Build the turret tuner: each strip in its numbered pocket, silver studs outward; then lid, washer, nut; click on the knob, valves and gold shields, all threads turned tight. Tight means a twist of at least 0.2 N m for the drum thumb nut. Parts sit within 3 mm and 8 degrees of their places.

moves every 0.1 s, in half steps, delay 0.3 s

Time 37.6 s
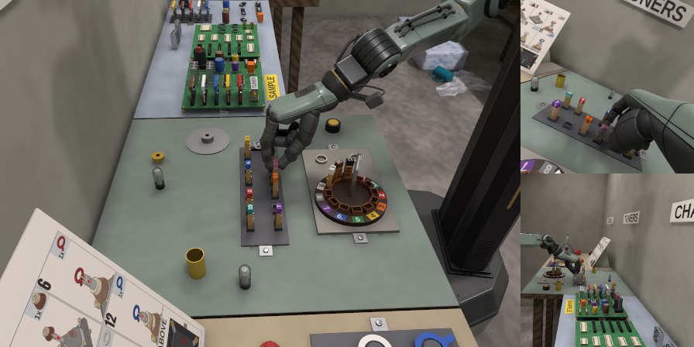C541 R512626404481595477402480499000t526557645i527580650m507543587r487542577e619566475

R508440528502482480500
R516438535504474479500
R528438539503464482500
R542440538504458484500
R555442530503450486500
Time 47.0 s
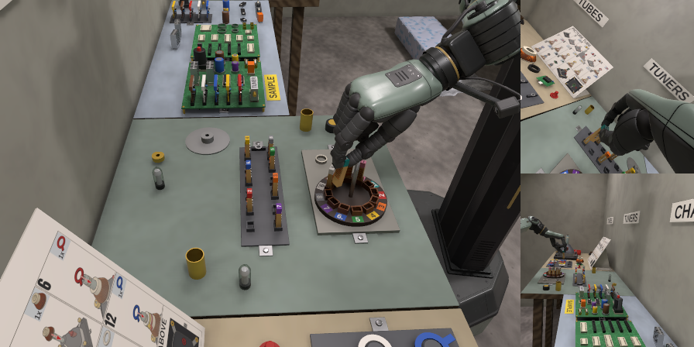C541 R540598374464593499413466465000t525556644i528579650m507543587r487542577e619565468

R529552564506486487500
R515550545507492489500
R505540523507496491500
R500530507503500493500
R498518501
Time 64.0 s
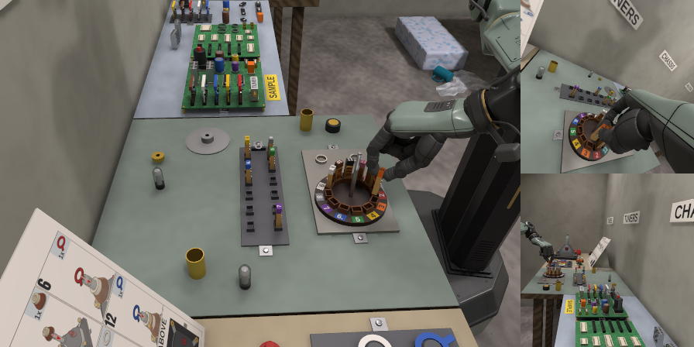C541 R559615383483598507416482551000t527557645i529580649m507543587r487542577e616562450

hold
R501502502500500496500
R501502502500498493500
R499506503
R499510503499498498500
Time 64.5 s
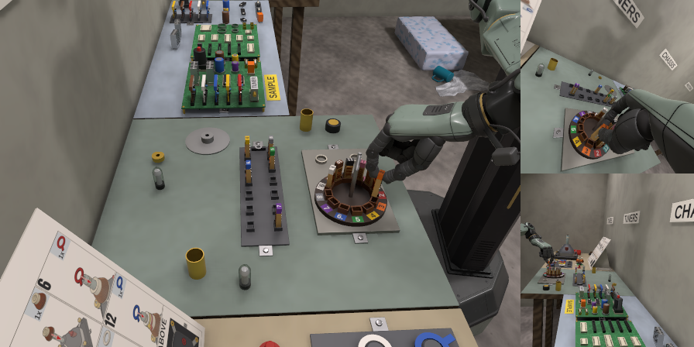C541 R559616383484598508416482551000t527557645i529580649m507543587r487542577e616562450

R501512502499498498500
R502512499
R500516500
R500518500
R500514500
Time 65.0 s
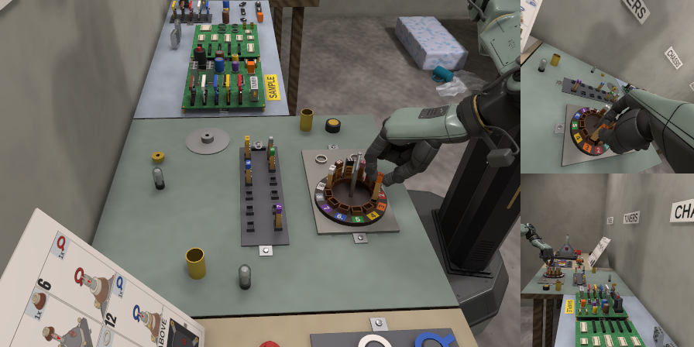C541 R559618384487599507415485550000t527557645i529580649m507543587r487542577e616562451

R500510500
hold
hold
R500500500
hold
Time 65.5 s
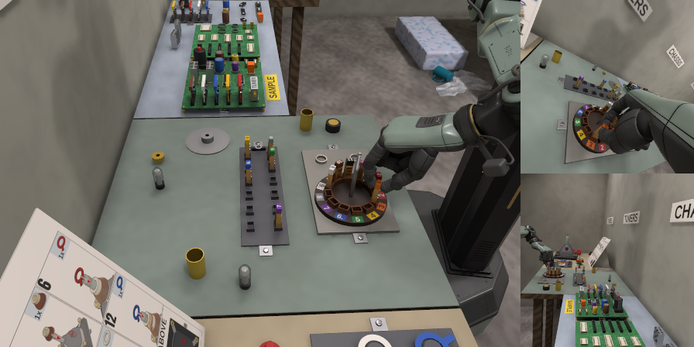C541 R559622384487599507415485550000t527557645i529580649m507543587r487542577e616562451

Rt499501500i500508500
Ri500514500
Ri500513499
Ri500507500
Ri499501500
Ri499497501
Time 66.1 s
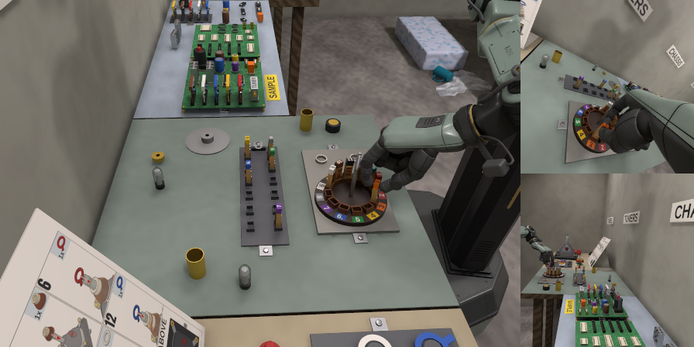C541 R559622384487599507415485550000t526558645i529590649m507543587r487542577e616562451

Ri499492501
Ri500490501
Ri500497500
Rt501500500i500502500
Rt501499500i500507499
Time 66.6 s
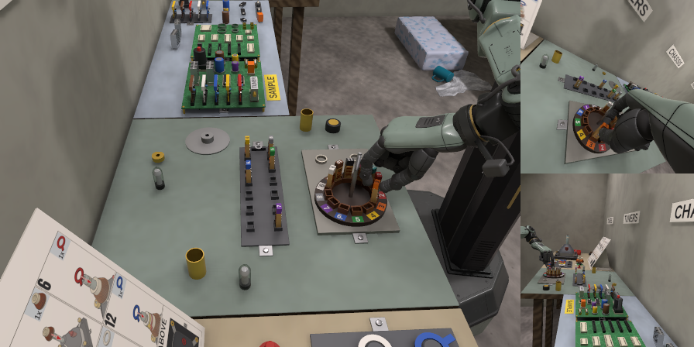C541 R559622384487599507415485550000t526558645i528587650m507543587r487542577e616562451

hold
Ri500502500
Ri500499500
R500498500i499498501
R502482499
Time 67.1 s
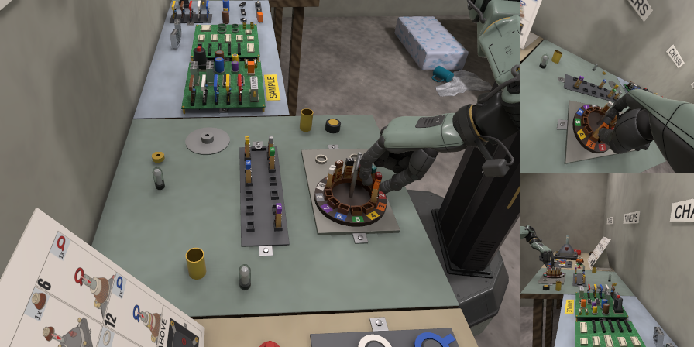C541 R559622384487599507415485550000t527557645i528589650m507543587r487542577e616562451

R502460499
R498434501500494500500
R493414504501486497500
R482420513500468496500
R467440522499446494500
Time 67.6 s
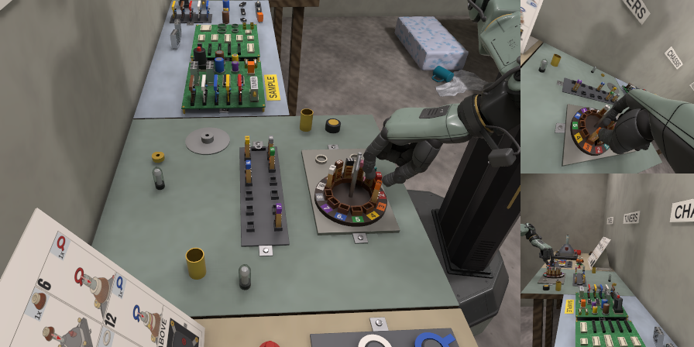C541 R559616384487599507414485549000t527557645i527588651m507543587r487542577e616562451

R459460525499436494500
R461474524500436493500t500501500
R463486520501438495500
R465494516500440496500
R468498517501444495500
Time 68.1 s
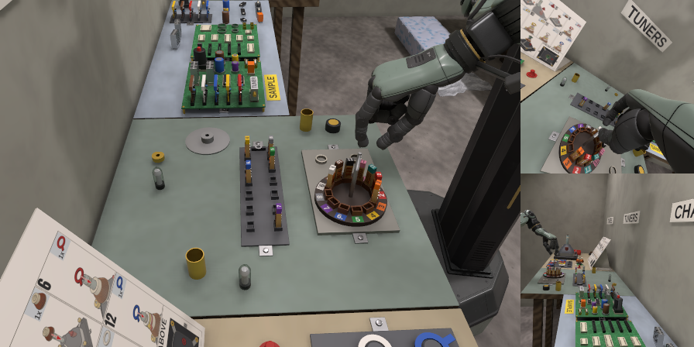C541 R551598388492600502400492503000t527557645i527588651m507543587r487542577e619565467

R468500517501446495500i500501499
R469500514502446496500
R472504515502448496500
R473506514502448496500
R474506511504446495500
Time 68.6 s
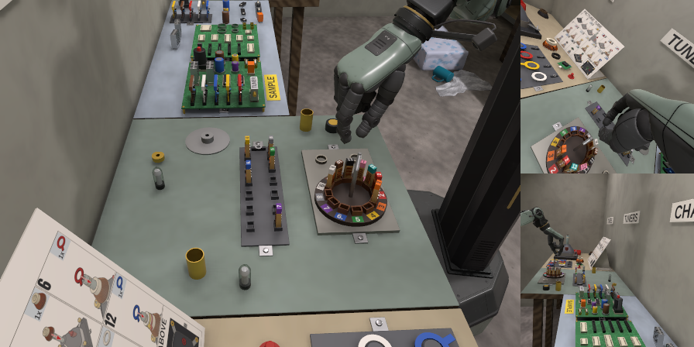C541 R542597393497600501413498451000t527558645i527588650m507543587r487542577e620566474

R472508512505444497500
R473508514505444497500
R474510515506442499500
R474512515508438498500
R475514517508434498500
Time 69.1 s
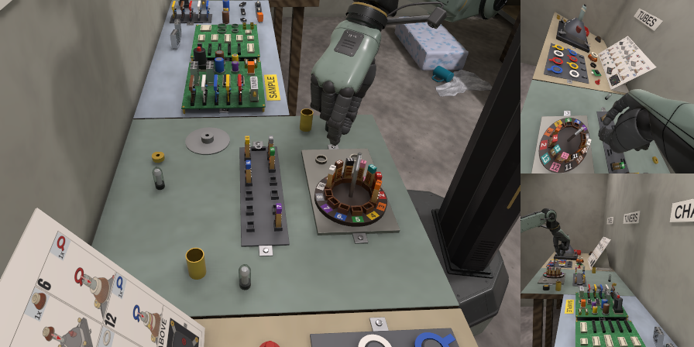C541 R536599396500600504445503417000t527558645i527588650m507543587r487542577e615565472

R474514518507432500500
R475516520508430502500
R475518524510426501500
R476520526509424504500
R476520526508424505500
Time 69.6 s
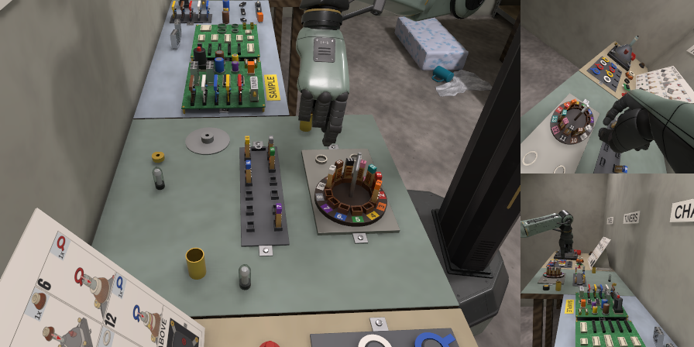C541 R528603401495599510511511401000t527558645i527588650m507543587r487542577e597562464

R476522531508426505500
R477522532507426508500
R477522532505426509500
R477522532505428509500
R477524535505430509500
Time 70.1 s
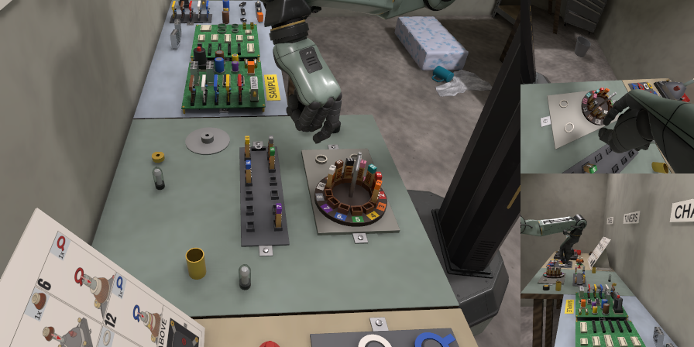C541 R521609410483598509573519434000t527558645i527588650m507543587r487542577e582555458

R477522535502436508500
R481520530501446506500
R484514524501460506500
R489510516501472506500
R493506509502484503500
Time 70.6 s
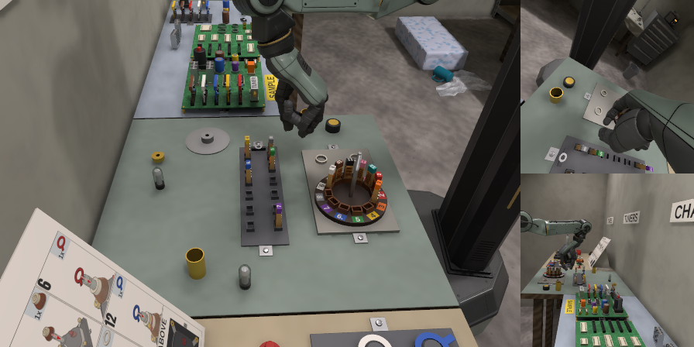C541 R515615418474597498596525485000t527558645i527588650m507543587r487542577e577553455

hold
R500500500
hold
Rt496495501i500498500
Rt500474504i501489501
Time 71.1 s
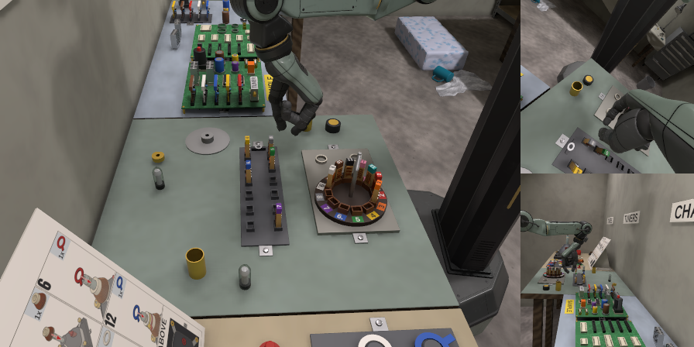C541 R513617420472596494596528504000t527558645i527588650m507543587r487542577e576552455

Rt502468504i501479495
Rt503471503i501478494
Rt501485500i499479492
Ri499483494
Ri499487495
Rt500499500
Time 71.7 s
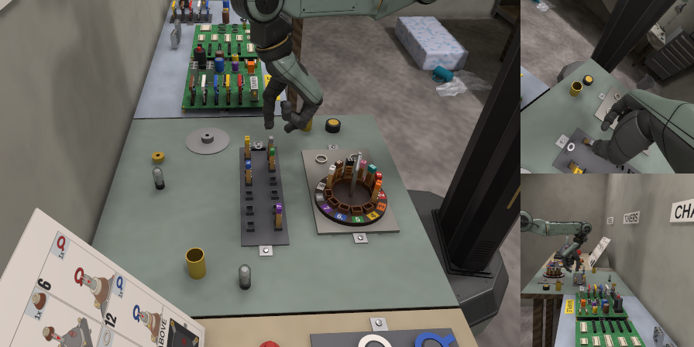C541 R513617420472596494596528503010t528525649i528566645m507543587r487542577e577552455

hold
hold
R498520501
R497540499
R497542499
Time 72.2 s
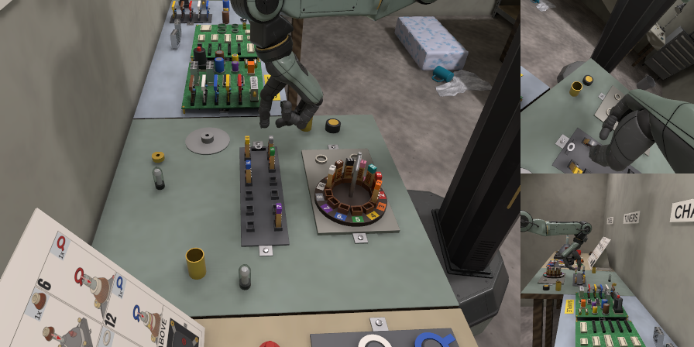C541 R513617420472596494596528503006t527521649i527550639m507543587r487542577e577552455

R497534499
R498524501
R498514501
R500506500
hold
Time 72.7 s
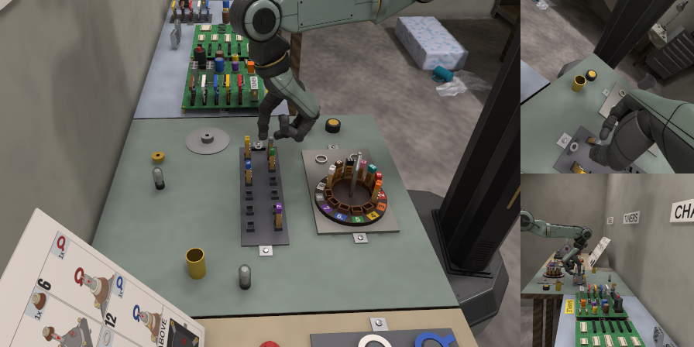C541 R512626420472596494596528503006t527521649i527550639m507543587r487542577e575551455

hold
hold
Rt500509500
hold
hold
Rt500506500
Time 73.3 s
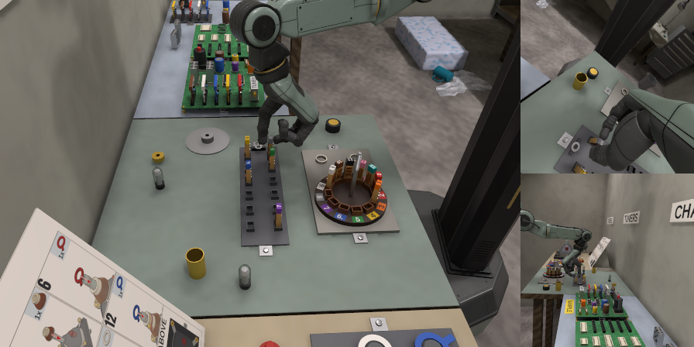C541 R512628420472596494596528503004t528523649i527550639m507543587r487542577e575551455

Rt500509499i500499498
Rt500511499i500498498
Rt499510498i500497497
Rt498508499i499494497
Rt498505499i499492496
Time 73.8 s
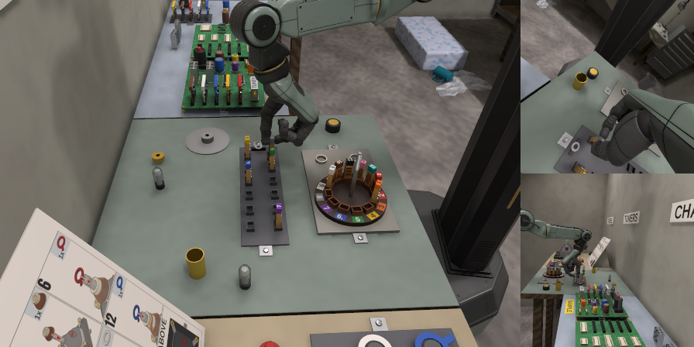C541 R512627420472596494596528503000t527530649i527552639m507543587r487542577e575551455

hold
hold
hold
R499476498
R500452496500506500500
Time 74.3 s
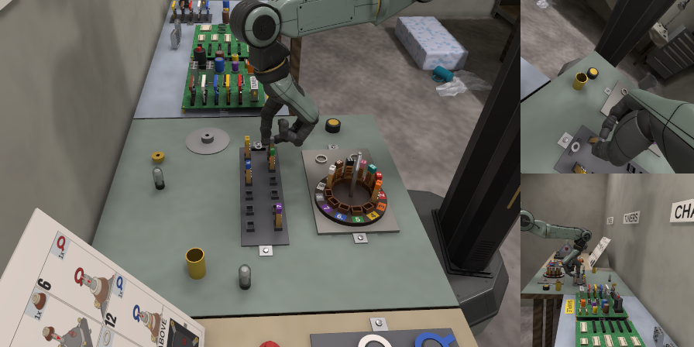C541 R512628420472596494596528503000t526528650i527550639m507543587r487542577e575551455

R500438481500524500500
R499436468500542500500
R498446457500558500500
R497462453500566500500
R497472453499570498500
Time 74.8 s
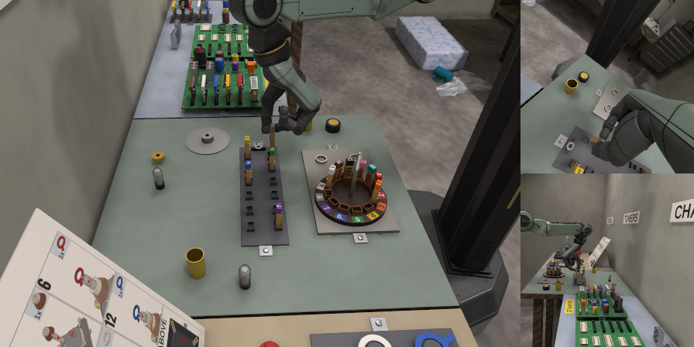C541 R512615417471596499595529487000t526528650i526550639m507543587r487542577e576551454

R499478456497572499500
R500484458498572501500
R503488458498574501500
R502490461498576501500
R504494467500574500500
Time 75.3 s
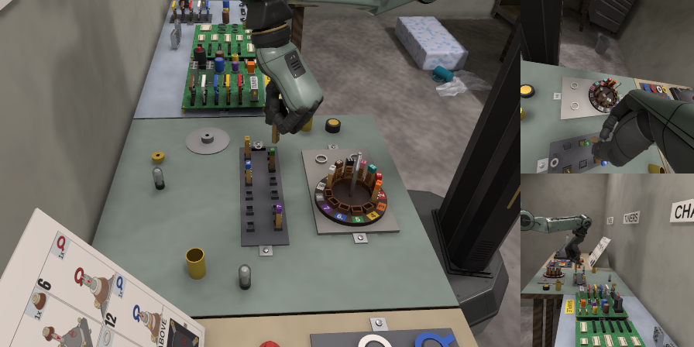C541 R512608406476596516570528435000t526528650i526550639m507543587r487542577e576551453

R506498471500572500500
R507500473498574501500
R507500477499574503500
R510502482499572503500
R513504483498570501500
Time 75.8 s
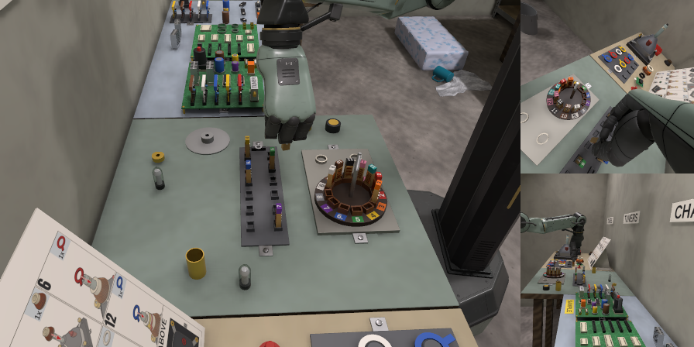C541 R513606397492596528511529405000t526528650i526550639m507543587r487542577e581554453

R515506486500570500500
R517508490500568500500
R521510492500568500500
R522510494500568500500
R525512494501568502500
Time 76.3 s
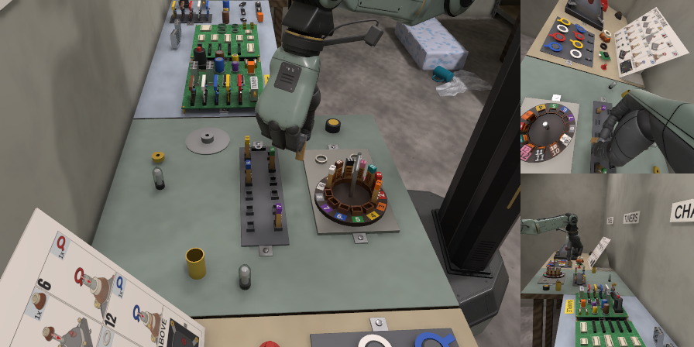C541 R518607392513596526443529423000t526528650i526550639m507543587r487542577e592558454

R528518497501568502500
R532520499500566500500
R531522500500556500500
R523524500500544500500
R514524501500528500500
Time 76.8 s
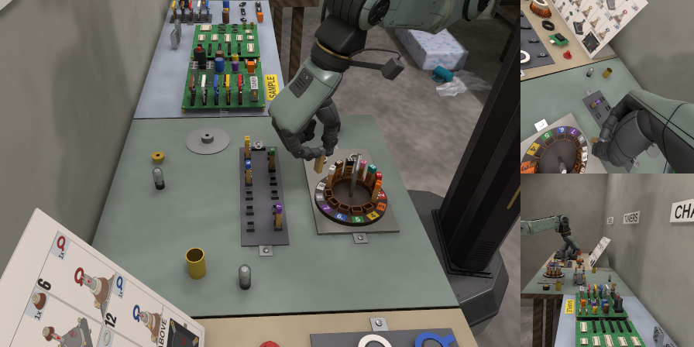C541 R525611390525596514409528469000t526528650i526550639m507543587r487542577e597560454

R508524502500512500500
R504518500500504500500
R503510501
R500504500
hold
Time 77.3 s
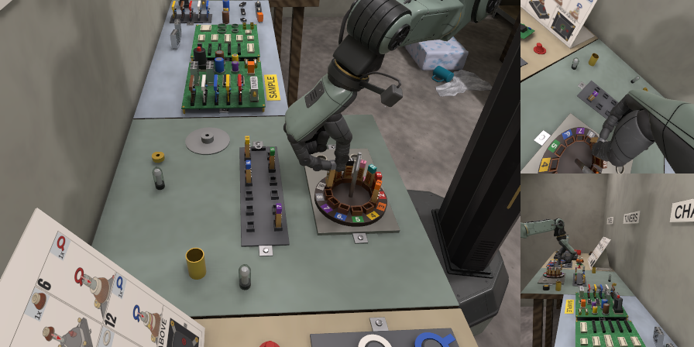C541 R530617390528596506404528496000t526528650i526550639m507543587r487542577e601561454

hold
R498502501498506497500
R499506503495512496500
R499508503495510496500
R501510502496508498500
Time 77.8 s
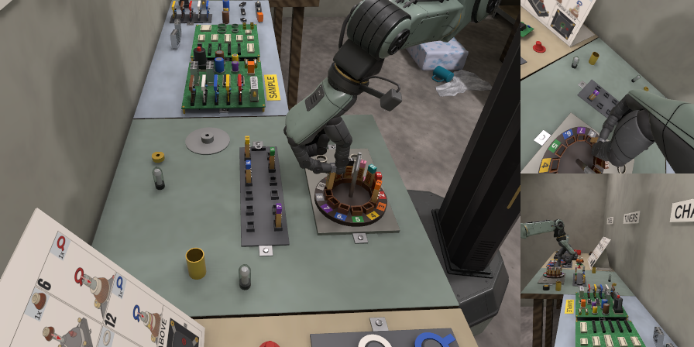C541 R530618390529596505404529498000t526528650i526550639m507543587r487542577e601561454

R500512500
R500514500
R500514500
R500514500
R501514502
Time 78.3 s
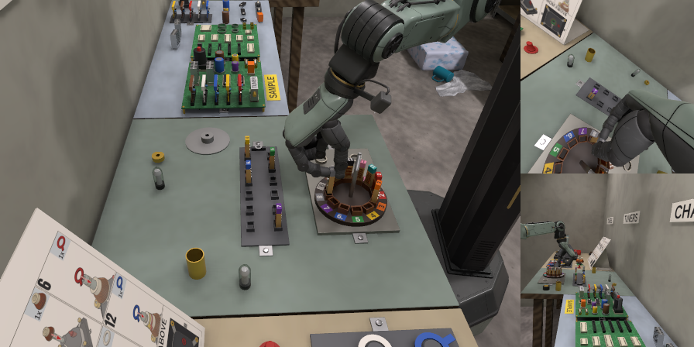C541 R530621390531595501405531503000t526528650i526550639m507543587r487542577e601561455

R501512502
R500506500
hold
hold
Rt507485500i500502501
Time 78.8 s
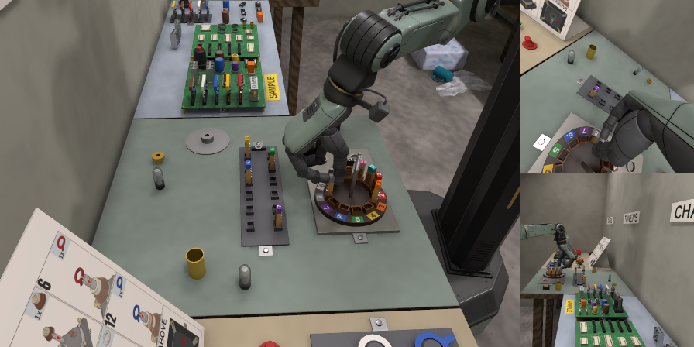C541 R530624390531595501405531503000t526528650i526549638m507543587r487542577e601561455

Rt511478498
Rt514480497i501503501
Rt501495499i500501501
Rt493508501i500499500
Rt491512501
Rt495510500i500499499
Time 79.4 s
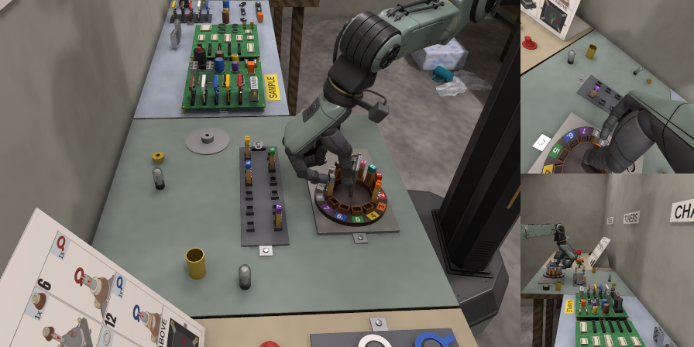C541 R530625390531595501405531503020t538508648i527552639m507543587r487542577e601561455

Rt498506500
hold
hold
R495482499500496500500
R491466496500488500500
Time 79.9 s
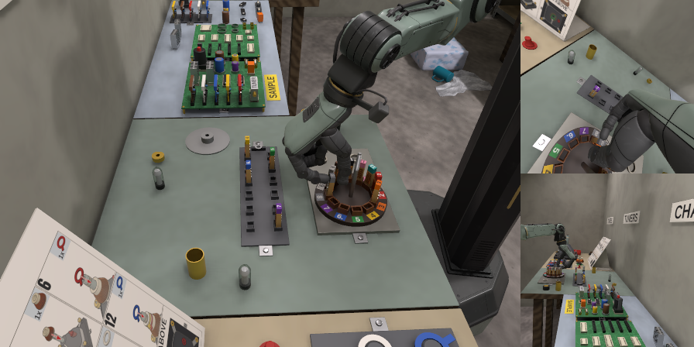C541 R530625390531595501405531503007t528520649i527550639m507543587r487542577e601561455

R486468488503468501500
R482482478505446501500
R481488472505432501500
R481490469505426501500
R484490470505426504500
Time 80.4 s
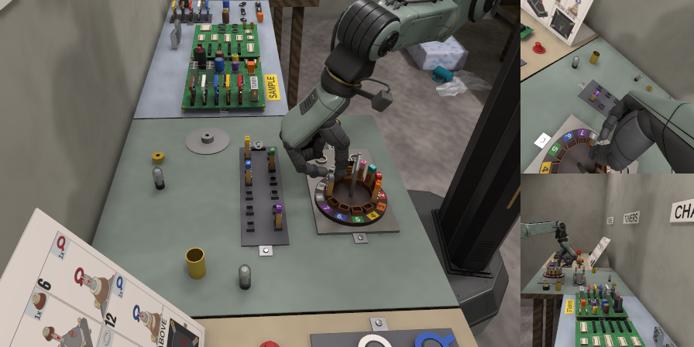C541 R528619388530595508406531486006t528521649i527550639m507543587r487542577e598560453

R486494473503426505500
R489496474503426505500
R493496476503428505500
R493496476501428506500
R495498480500426507500
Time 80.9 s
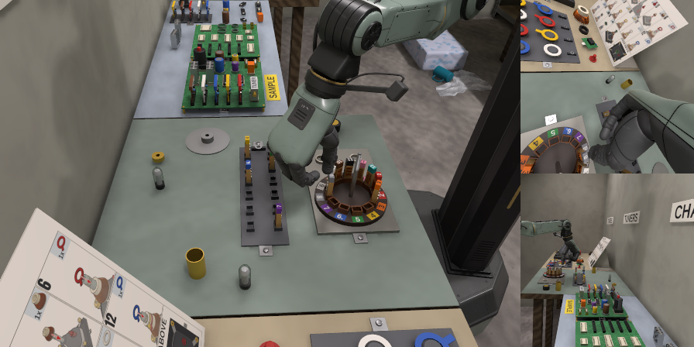C541 R522617381513595529436530430006t528521649i527550639m507543587r487542577e592557448

R498498480499426505500
R500498484499428505500
R499500487499428505500
R498500489499426505500
R498502492497426507500
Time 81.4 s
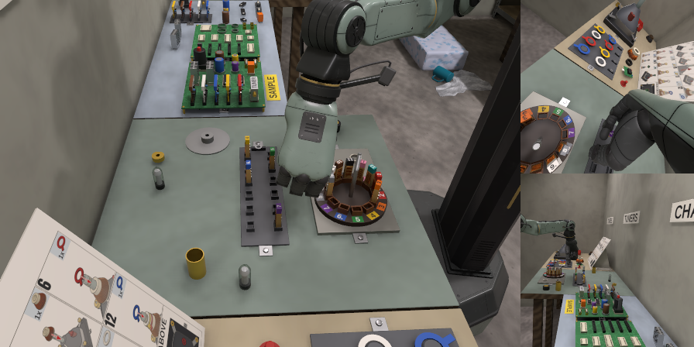C541 R520616375485594530495529405006t528521649i527550639m507543587r487542577e587554445

R497502495496428505500
R495502496495428503500
R495506499495428503500
R493508500495426503500
R491510501495428503500
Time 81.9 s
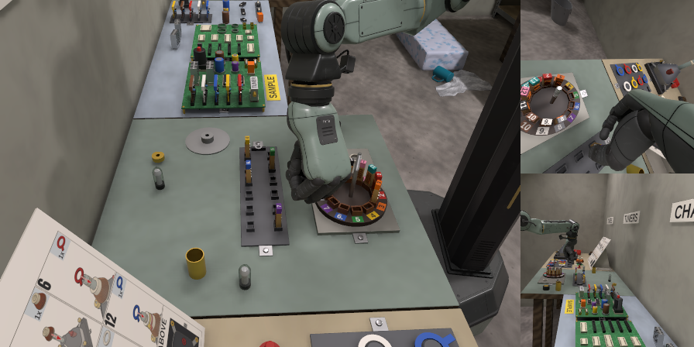C541 R519616372466593512551529419006t528521649i527550639m507543587r487542577e583551443

R489512502494430501500
R490514503496436500500
R490516503497450499500
R492522502497466499500
R494526501497480499500
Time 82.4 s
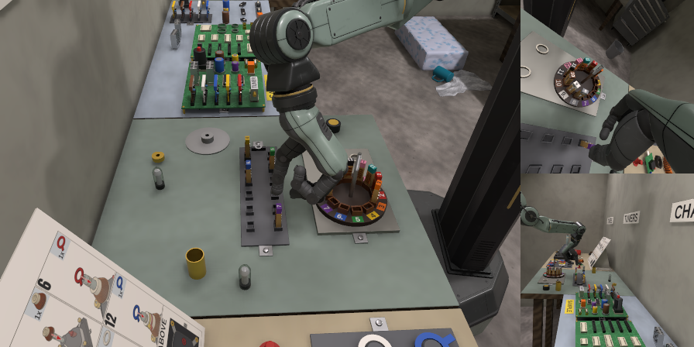C541 R517619370466592482591528469006t528521649i527550639m507543587r487542577e573544438

R496526500500492500500
R496520500
R498514501
hold
hold
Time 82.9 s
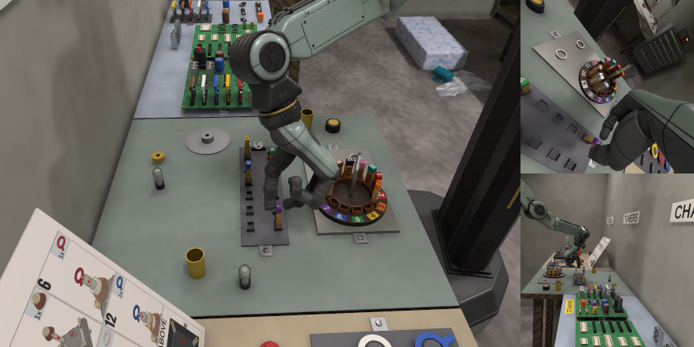C541 R515625370473592470596527497006t528521649i527550639m507543587r487542577e565535433

hold
Rt499506500
Rt499509500
hold
Rt500506500
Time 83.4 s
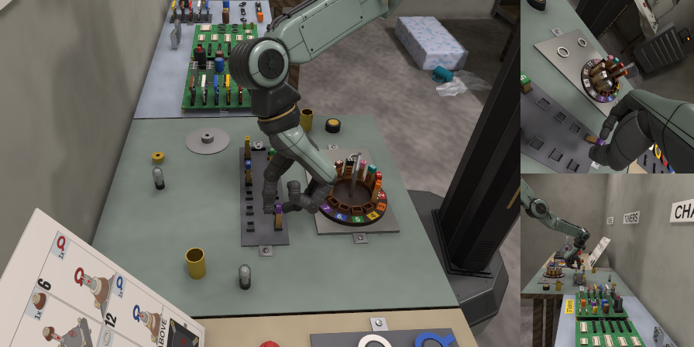C541 R515627370473592471596527496006t528522649i527550639m507543587r487542577e564534432

Rt500508499i500499500
Rt500510499i500498500
Rt500510498i500497499
Ri499495498
Rt499507499i499494496
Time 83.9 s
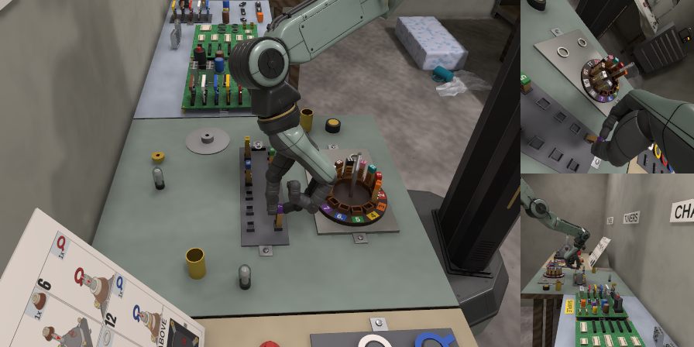C541 R514627370473592471596527496000t527529649i527552640m507543587r487542577e564534432

Rt499505499i500493495
hold
hold
R502482499500504500500
R503468498500512500500
